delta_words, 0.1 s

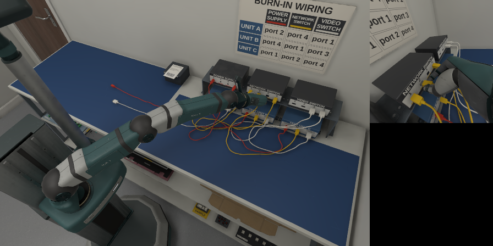R 267 798 761, 24 60 77, 92 10 -37, 3, tips 15 35 124, 15 59 126, 6 45 63. Base. Camera 1819, -8 78 62, 100 10 0

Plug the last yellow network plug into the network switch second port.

R left 1 away 2 tipaway 0 open 1t500498500i500502500m500500500 B500500500
